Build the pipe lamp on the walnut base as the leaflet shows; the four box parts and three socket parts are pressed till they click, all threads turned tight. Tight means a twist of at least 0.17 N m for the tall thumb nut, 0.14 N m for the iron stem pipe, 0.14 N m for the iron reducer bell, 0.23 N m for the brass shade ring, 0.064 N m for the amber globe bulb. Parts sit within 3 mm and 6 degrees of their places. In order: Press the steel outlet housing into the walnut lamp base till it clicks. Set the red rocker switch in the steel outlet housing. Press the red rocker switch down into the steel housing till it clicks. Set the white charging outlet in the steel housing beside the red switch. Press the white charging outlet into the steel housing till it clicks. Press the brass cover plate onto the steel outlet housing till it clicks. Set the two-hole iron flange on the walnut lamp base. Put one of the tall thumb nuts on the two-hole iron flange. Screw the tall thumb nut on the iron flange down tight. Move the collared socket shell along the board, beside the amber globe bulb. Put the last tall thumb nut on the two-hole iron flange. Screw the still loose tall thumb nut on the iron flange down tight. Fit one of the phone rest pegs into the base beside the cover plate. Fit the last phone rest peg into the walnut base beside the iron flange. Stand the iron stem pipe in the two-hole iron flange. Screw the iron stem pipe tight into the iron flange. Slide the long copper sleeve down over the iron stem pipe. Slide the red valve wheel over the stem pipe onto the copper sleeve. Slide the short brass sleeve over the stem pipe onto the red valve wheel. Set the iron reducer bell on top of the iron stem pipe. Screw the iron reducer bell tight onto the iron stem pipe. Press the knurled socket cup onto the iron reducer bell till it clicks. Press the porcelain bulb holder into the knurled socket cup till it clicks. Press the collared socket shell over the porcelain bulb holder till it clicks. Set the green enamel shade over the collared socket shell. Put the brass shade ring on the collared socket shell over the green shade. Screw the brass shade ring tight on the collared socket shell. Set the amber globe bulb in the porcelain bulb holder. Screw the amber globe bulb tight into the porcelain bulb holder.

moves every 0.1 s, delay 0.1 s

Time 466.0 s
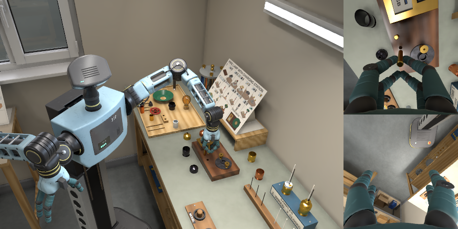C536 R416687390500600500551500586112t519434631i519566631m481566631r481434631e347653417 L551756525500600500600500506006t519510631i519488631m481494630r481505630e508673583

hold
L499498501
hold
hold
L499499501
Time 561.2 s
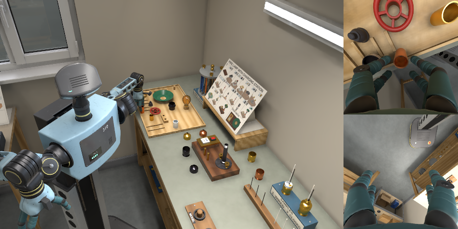C536 R410687373500600500550500586112t519434631i519566631m481566631r481434631e342653399 L447780650500600500490500401036t519526631i519474631m481474631r481526631e411726583

Lt500498498i500505498m500506498r500495498
Lt500493496i500514494m500511495r500490495
Lt500488494i500522490m500518491r500483492
Lt500486495r500484493
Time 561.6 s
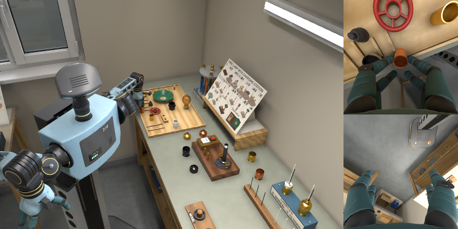C536 R410687373500600500550500586112t519434631i519566631m481566631r481434631e342653399 L446780650500600500490500401024t519520631i519480631m481486630r481515629e410726582

Lt500485495i500522491m500512495r500488495
hold
Lr500492497
L501495500m500508496e501501500
L501488500e501499501
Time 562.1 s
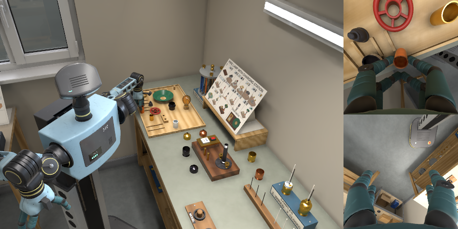C536 R410687373500600500550500586112t519434631i519566631m481566631r481434631e342653399 L446780650500600500490500401022t519519630i519481631m481495627r481506626e410726582

L505479495e498497500
L511474488500501500500e496496499
L521470477e495498497
L532468466500502500500e496501497
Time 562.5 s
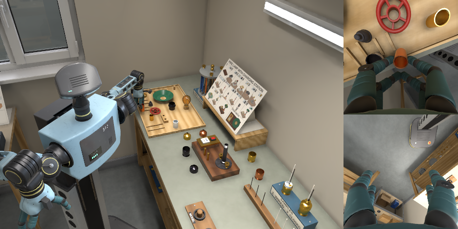C536 R410687373500600500550500586112t519434631i519566631m481566631r481434631e342653399 L448773648500600500489500401022t519519630i519481631m481495627r481506627e409725582

L541469456e499504497
L549472448499502500500e504507499
L553476444499502500500e510509501
L556479442499502500500e516511504
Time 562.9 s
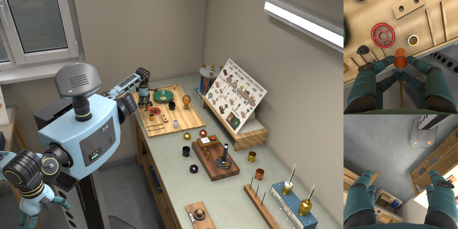C536 R410687373500600500550500586112t519434631i519566631m481566631r481434631e342653399 L462763634500600501487501401022t519519630i519481631m481495627r481506627e410727581

L556481441499502500500e522511507
L556482441499502500500
L556482441499503500500e529502516
L557483440e533494521
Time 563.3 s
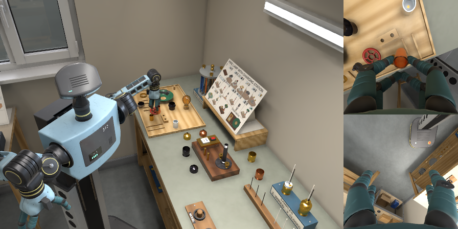C536 R410687373500600500550500586112t519434631i519566631m481566631r481434631e342653399 L478758617500600501485501401022t519519630i519481631m481495627r481506627e415729583

L557483440499503499500e537489523
L556483440499503499500e544486524
L556482440499503499500e551486522
L555482440499503500500e559484520
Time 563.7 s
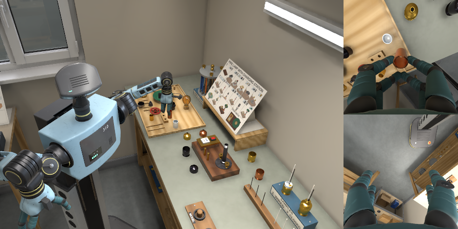C536 R411687373500600500550500586112t519434631i519566631m481566631r481434631e342653399 L499751595500600501482501402022t519519630i519481631m481495627r481506627e431725592

L556482440
L556482441499503499500
L556482441
L555482441499503499500
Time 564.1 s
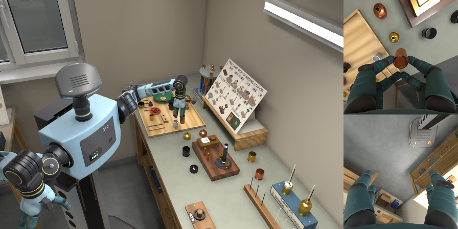C536 R411687373500600500550500586112t519434631i519566631m481566631r481434631e342653399 L515746578499600501479501402022t519519630i519481631m481495627r481506627e447721596

L555481440
L555481440499502499500
L555481441499502499500
L555481442499502499500
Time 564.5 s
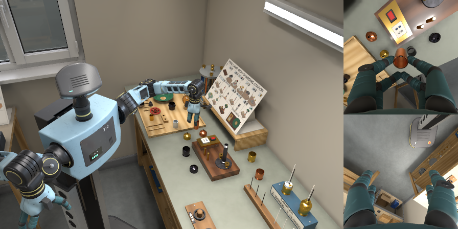C536 R411687373500600500550500586112t519434631i519566631m481566631r481434631e342653399 L533741559499600501476500403022t519519630i519481631m481495627r481506627e471709595

L552482444499502499500
L549483448499502498500
L544484453i500523490
L539486459
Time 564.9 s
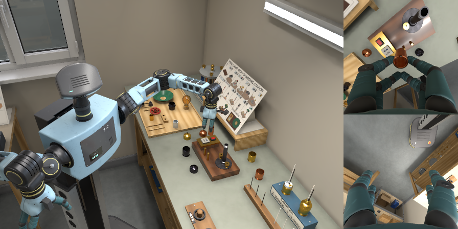C536 R411687373500600500550500586112t519434631i519566631m481566631r481434631e342653399 L553735539498600501473500404022t519519630i519481631m481495627r481506627e494685582

L533489465499501498500
L526494472
L519500480e514485474
L510506489
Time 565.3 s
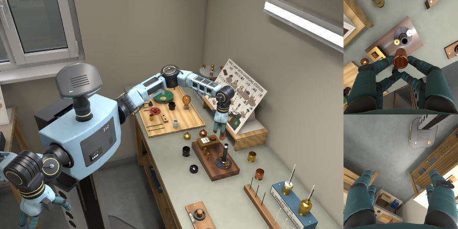C536 R411687373500600500550500586112t519434631i519566631m481566631r481434631e342653399 L563732528499600500472500404022t519519630i519481631m481495627r481506627e500678572

L504508496
hold
hold
hold
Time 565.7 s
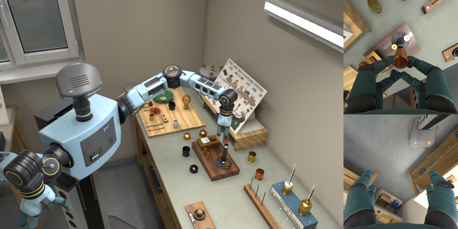C536 R411687373500600500550500586112t519434631i519566631m481566631r481434631e342653399 L565734525499600500472500404022t519519630i519481631m481495627r481506627e502676569

hold
hold
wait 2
L498499501
hold
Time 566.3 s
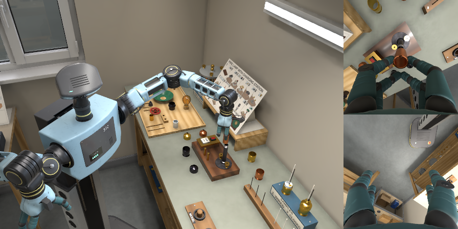C536 R411687373500600500550500586112t519434631i519566631m481566631r481434631e342653399 L565734525500600500472500404022t519519630i519481631m481495627r481506627e502676569

L498499501
hold
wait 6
L497501500500500492500
L496504500501500485500
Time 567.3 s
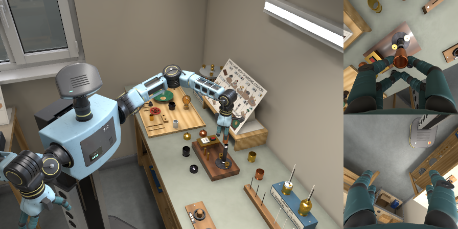C536 R411687373500600500550500586112t519434631i519566631m481566631r481434631e342653399 L565735526501600500472500404022t519519630i519481631m481495627r481506627e502676570

L495506499500500482500
L495507499500500485500
L496507499499500490500
L498507499
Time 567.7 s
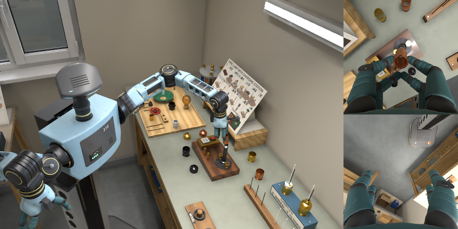C536 R411687373500600500550500586112t519434631i519566631m481566631r481434631e342653399 L564737525518598500473505404022t519519630i519481631m481495627r481506627e498679576

hold
hold
hold
hold
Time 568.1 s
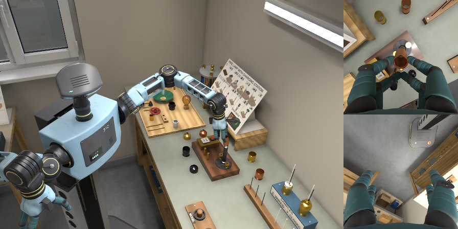C536 R411687373500600500550500586112t519434631i519566631m481566631r481434631e342653399 L565738525521598500473506404022t519519630i519481631m481495627r481506627e497680577

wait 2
L499501500
L499503500
L500504500
L502503500
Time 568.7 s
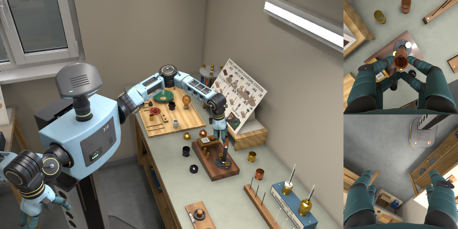C536 R411687373500600500550500586112t519434631i519566631m481566631r481434631e342653399 L565739525520598500473506404022t519519630i519481631m481495627r481506627e497680577

L503501500501500501500
L503500500501500503500
L503500500501500506500
L503499500501500510500
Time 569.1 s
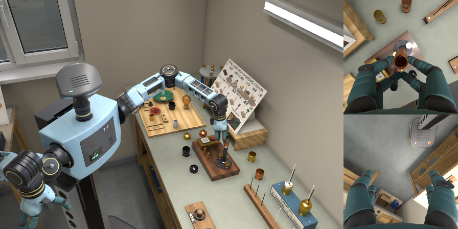C536 R411687373500600500550500586112t519434631i519566631m481566631r481434631e342653399 L566740525517598501473506404022t519519630i519481631m481495627r481506627e499679575

L504498500501500513500
L503497500501500514500
L503498500500500511500e511489477
L501499500500500507500
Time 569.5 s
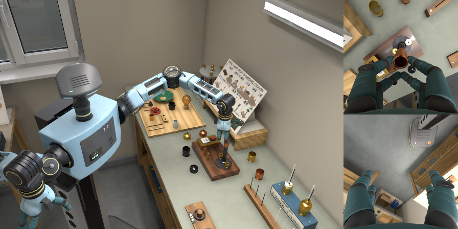C536 R411687373500600500550500586112t519434631i519566631m481566631r481434631e342653399 L567740525504600502472503404022t519519630i519481631m481495627r481506627e502677569

L500500500t500487496i500524489
L499500501
hold
hold
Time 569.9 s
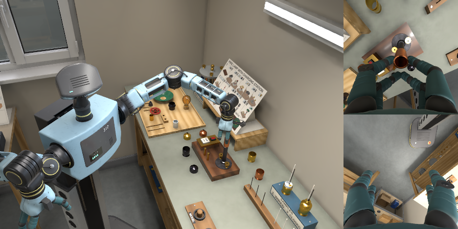C536 R411687373500600500550500586112t519434631i519566631m481566631r481434631e342653399 L567740525499600502472501404022t519520631i519481630m481495627r481506627e504675565

hold
L499510500
L499521500
L499535500e505503493
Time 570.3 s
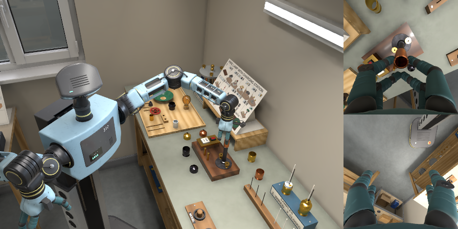C536 R411687373500600500550500586112t519434631i519566631m481566631r481434631e342653399 L567743525500600502472502404022t519520631i519482630m481495627r481506627e504675565

L499544501e506502490
L499549501e507502487
L498550501e509505485
L499544501e508506486
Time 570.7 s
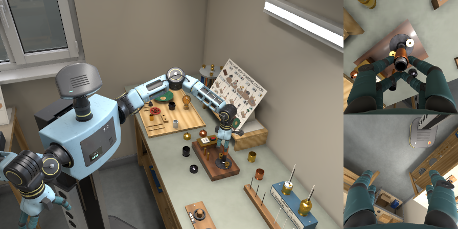C536 R411687373500600500550500586112t519434631i519566631m481566631r481434631e342653399 L567759525499600502472502404022t519520631i519482630m481495627r481506627e506676561

L499536501e507507488
L499523501e506506491
hold
hold
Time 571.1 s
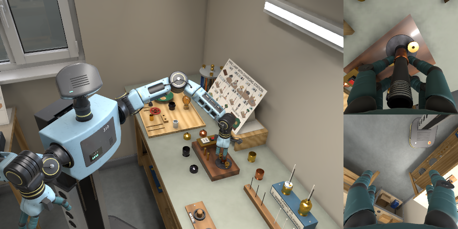C536 R411687373500600500550500586112t519434631i519566631m481566631r481434631e342653399 L567768525499600502472502404022t519520631i519482630m481495627r481506627e508678558

hold
hold
hold
Lt500493498i500512496m500504498r500496498
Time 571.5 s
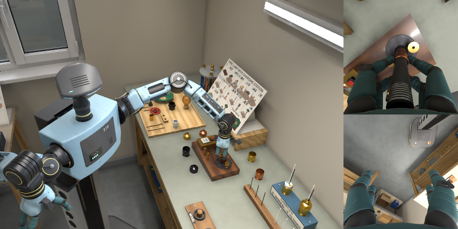C536 R411687373500600500550500586112t519434631i519566631m481566631r481434631e342653399 L567768525500600502472502404022t519520631i519482630m481495627r481506627e508678558

Lt500501500i500501500m500501500r500501500
Lt500502500i500498500m500498500r500502500
Lt500504500i500496500m500496500r500504500
Lt500510500i500489500m500484502r500514502
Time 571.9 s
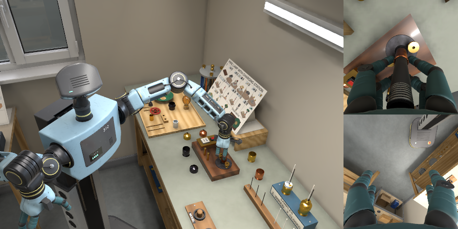C536 R411687373500600500550500586112t519434631i519566631m481566631r481434631e342653399 L567768525500600502472502404027t519522631i519479631m481493627r481509627e508678558

Lt500522500i500476500m500470504r500529504
Lt500524500i500475500m500464504r500534504
Lt500517500m500472502r500528502
Lm500483500
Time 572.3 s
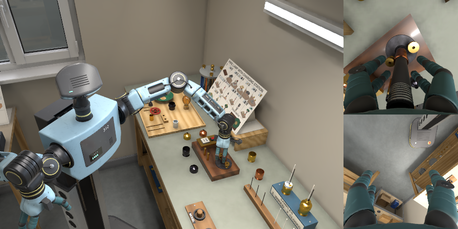C536 R411687373500600500550500586112t519434631i519566631m481566631r481434631e342653399 L567768525500600502472502404069t519544631i519458631m481464631r481536631e508678558

Li500496500
Lm500496500r500504500
hold
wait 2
L499495500
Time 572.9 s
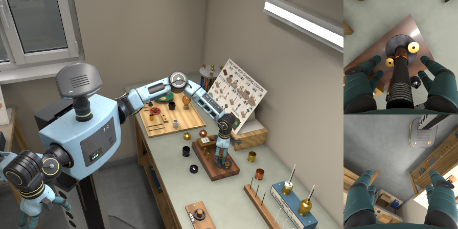C536 R411687373500600500550500586112t519434631i519566631m481566631r481434631e342653399 L567768525500600502472502404080t519548631i519452631m481452631r481548631e508678558

L499488500
L499476500
L499465501
L499452501
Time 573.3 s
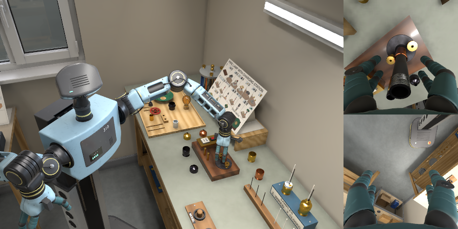C536 R411687373500600500550500586112t519434631i519566631m481566631r481434631e342653399 L567762525500600502472502404080t519548631i519452631m481452631r481548631e507676559

L498440501
L490440512
L477451531
L465470547
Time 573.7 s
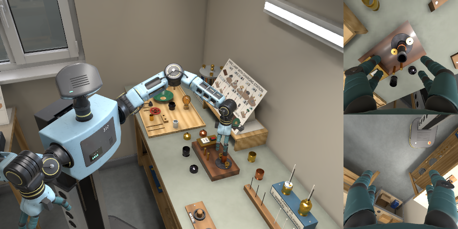C536 R411687372500600500550500586112t519434631i519566631m481566631r481434631e342653399 L565744528500600502472502404080t519548631i519452631m481452631r481548631e501669566

L460488554e461527562
L459501554500500501500e462562561
Re501500499 L465508543500501501500e470602546
L472511531e478615523
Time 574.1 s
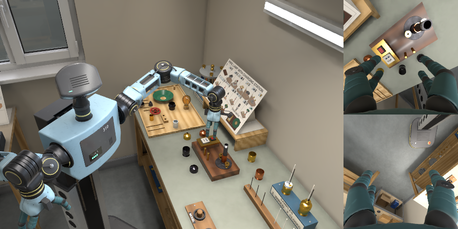C536 R411687373500600500550500586112t519434631i519566631m481566631r481434631e342653399 L552741546501600500472501404080t519548631i519452631m481452631r481548631e488687587

L476511525e482596505
L477510527e480563501
L474510532e473541505
L466512544501499501500e462530511
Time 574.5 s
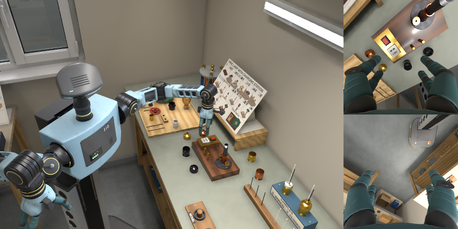C536 R411687373500600500550500586112t519434631i519566631m481566631r481434631e342653399 L546744553501600500471500404080t519548631i519452631m481452631r481548631e483711588

L457516556e447523517
L452518565e437514520
L450518568e433505519
L450517569e434505512
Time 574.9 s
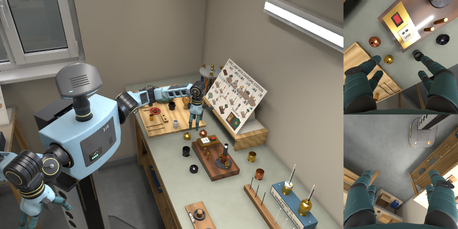C536 R411687373500600500550500586112t519434631i519566631m481566631r481434631e342653399 L531750573501600499472499404080t519548631i519452631m481452631r481548631e462721594

L450517568
L450517567
L449518567
L449518567
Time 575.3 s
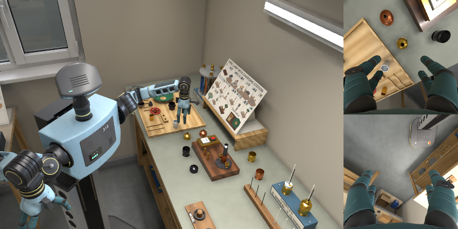C536 R411687373500600500550500586112t519434631i519566631m481566631r481434631e342653399 L517755592501600500472500404080t519548631i519452631m481452631r481548631e447723595

L449518567e458506491
L450518567e464504491
L450518567e469501492
L450518567e474495495
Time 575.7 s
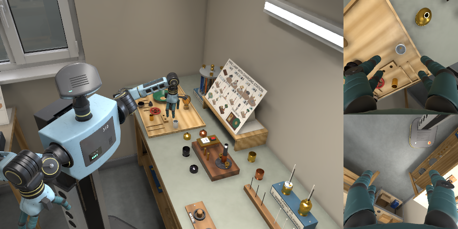C536 R411687373500600500550500586112t519434631i519566631m481566631r481434631e342653399 L499762617500600500472500404080t519548631i519452631m481452631r481548631e429726592

L451518565e479492497
L453517561e486492499
L457515557e494498499
L462513551e501502499
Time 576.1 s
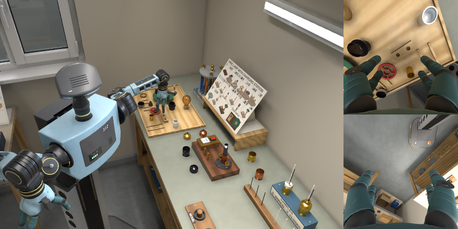C536 R410687373500600500550500586112t519434631i519566631m481566631r481434631e342653399 L486767635500600499472499404080t519548631i519452631m481452631r481548631e425724591

L468513543
L474515533
L481516524
L488516514
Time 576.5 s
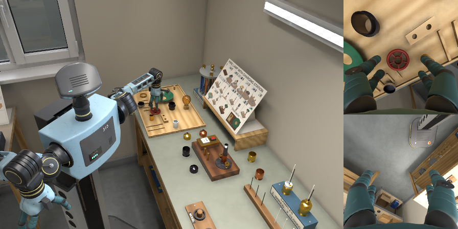C536 R411687373500600500550500586112t519434631i519566631m481566631r481434631e342653399 L475773649500600500472500404080t519548631i519452631m481452631r481548631e425724591

L495515507
hold
L500505500500500500500
hold
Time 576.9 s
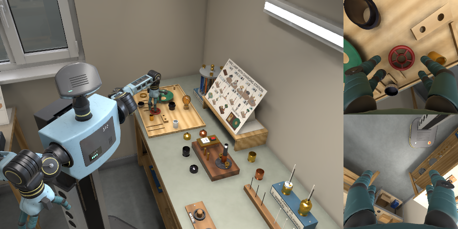C536 R411687373500600500550500586112t519434631i519566631m481566631r481434631e342653399 L473777651500600500472500404080t519548631i519452631m481452631r481548631e426724591

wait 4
L501499499
hold
hold
hold
L501509499503500506500
L501518498505500511500
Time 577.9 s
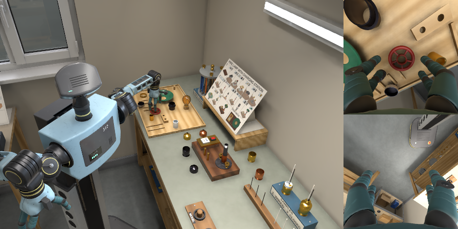C536 R410687373500600500550500586112t519434631i519566631m481566631r481434631e342653399 L474777651499600501472500404080t519548631i519452631m481452631r481548631e426724591

L501525498505500511500
L501524498e508507499
L500518499501500503500e506508498
L500511499
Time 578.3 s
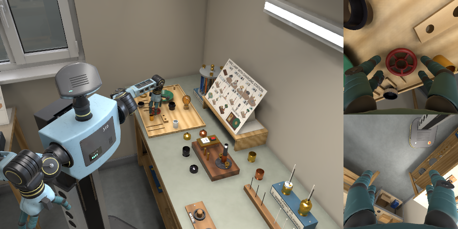C536 R411687373500600500550500586112t519434631i519566631m481566631r481434631e342653399 L474784651489599505472501404080t519548631i519452631m481452631r481548631e428725592

hold
hold
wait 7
L500500499500500499500
L499501499
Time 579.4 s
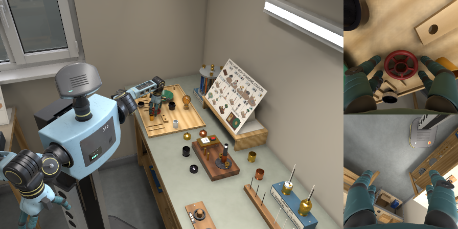C536 R410687373500600500550500586112t519434631i519566631m481566631r481434631e342653399 L474786651489599505472501404080t519548631i519452631m481452631r481548631e429727591

hold
hold
hold
hold
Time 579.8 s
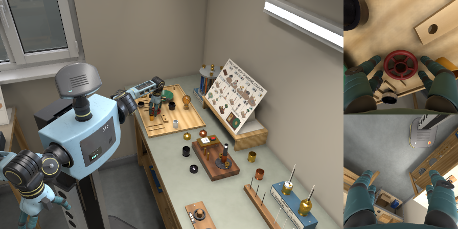C536 R410687373500600500550500586112t519434631i519566631m481566631r481434631e342653399 L474786650490599505472501404080t519548631i519452631m481452631r481548631e429727591

Lt500488500i500512500m500511500r500489500
hold
Lt500488500i500512500m500511500r500489500
Lt500499500i500502500m500502500r500498500
Lt500495499i500510499m500509499r500491499
Lt500489499i500518498m500517498r500483498
Lt500487498i500521497m500520497r500480497
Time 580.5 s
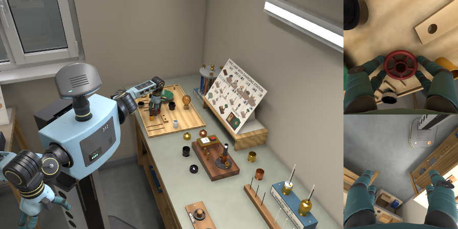C536 R410687373500600500550500586112t519434631i519566631m481566631r481434631e342653399 L473786650490599504472501404061t519539631i519461631m481461631r481539631e429727591

Lt500488499
Lr500480497
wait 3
L500496500500500499500
L500491500499500498500
L500483500499500497500
L500475499498500496500
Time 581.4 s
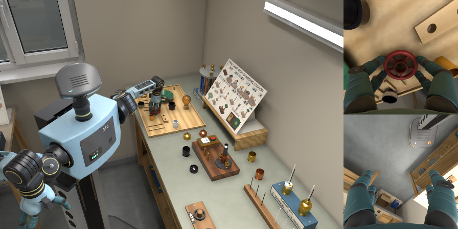C536 R411687373500600500550500586112t519434631i519566631m481566631r481434631e342653399 L473784651491600504472501404061t519539631i519461631m481461631r481539631e428726591

L500470499498500495500
L500468499498500495500
L500470500498500496500
L500474500498500496500
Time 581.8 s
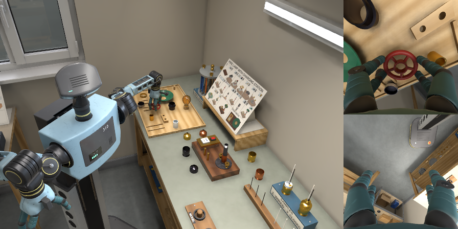C536 R410687373500600500550500586112t519434631i519566631m481566631r481434631e342653399 L474776650496600502472501404061t519539631i519461631m481461631r481539631e426724592

L500481500e499497501
L500489499499500498500
hold
hold
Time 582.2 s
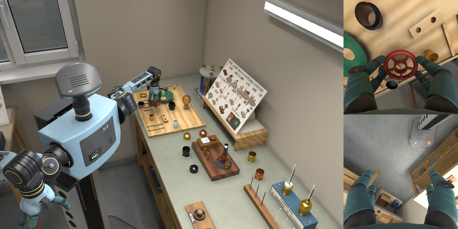C536 R410687373500600500550500586112t519434631i519566631m481566631r481434631e342653399 L473770650500600500472500404061t519539631i519461631m481461631r481539631e425722592

hold
B499501500
B493505500
B483513501
B476518501
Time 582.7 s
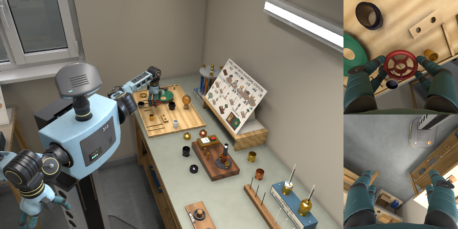C536 R410687374500600500550500586112t519434631i519566631m481566631r481434631e341653402 L473769651499600500472500404061t519539631i519461631m481461631r481539631e424723595

B478516501
hold
hold
hold
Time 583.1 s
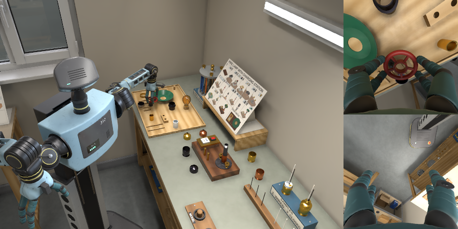C536 R405685386500600499550501587112t519434631i519566631m481566631r481434631e338653408 L468771663500600499472499404061t519539631i519461631m481461631r481539631e420723602

hold
hold
hold
hold
